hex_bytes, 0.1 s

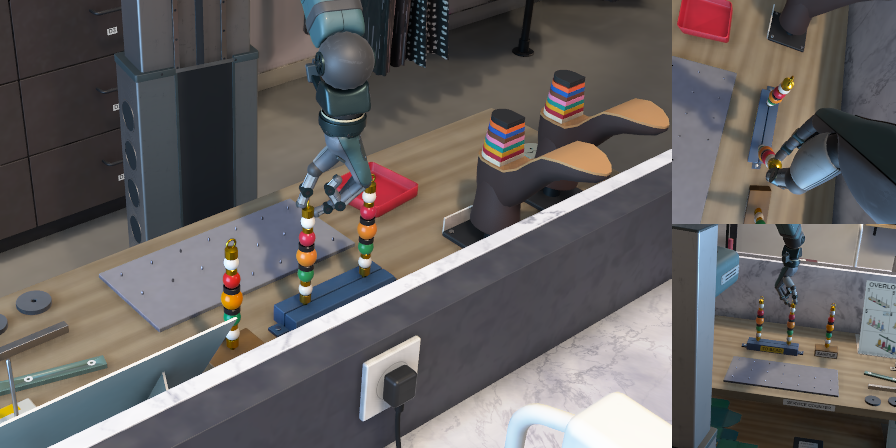R 1 850 1371, -60 80 -8, 79 60 12, 6, tips 15 31 124, 17 59 125, 7 45 63. Base. Camera 1048, 2 54 84, 100 -4 0

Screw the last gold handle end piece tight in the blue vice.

7EB8018068019B3A2CFFF800800800800800800800800800800800800
